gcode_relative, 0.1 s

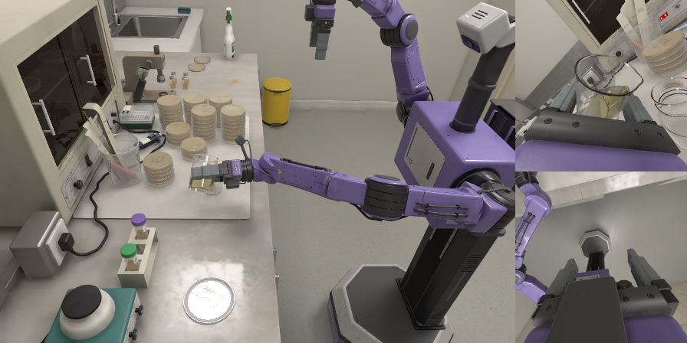R 460 -168 1309, 0 0 -100, 0 -100 0, 94. L 801 75 1030, 99 14 -3, 6 -63 -78, 74. Camera 677 847 1655, -5 -78 -62, -100 3 3

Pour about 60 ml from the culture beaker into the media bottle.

T2 G91 G1 X0.0 Y0.0 Z0.0 A0.0 B0.0 C0.0 S64.2
